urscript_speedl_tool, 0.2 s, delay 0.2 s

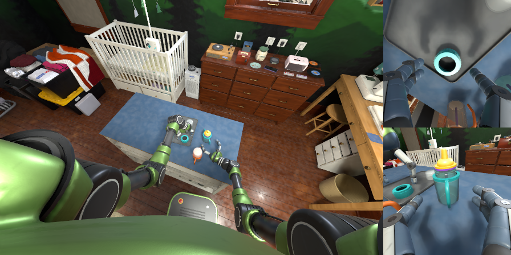R 139 884 422, -28 17 94, 96 0 28, 97, tips 0 -57 146, 12 56 147, -12 56 147. L -54 884 486, -8 100 -2, 96 9 28, 89, tips 0 54 145, 12 -52 147, -12 -53 147. Base. Camera 944, 0 84 54, 100 0 0

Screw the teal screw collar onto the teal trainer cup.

speedl(in_tool([0.000, 0.000, 0.000, 0.00, 0.00, 0.00]), a=5) # right
rq_move(59) # right
set_thumb([0.000, 0.000, 0.000]) # right
set_index([0.000, 0.000, 0.000]) # right
set_middle([0.000, 0.000, 0.000]) # right
speedl(in_tool([-0.002, 0.000, 0.061, 0.00, 0.00, 0.00]), a=5) # left
rq_move(108) # left
set_thumb([0.000, -0.018, 0.000]) # left
set_index([0.000, 0.014, 0.000]) # left
set_middle([0.000, 0.019, 0.000]) # left
set_base([0.000, 0.000, 0.00])
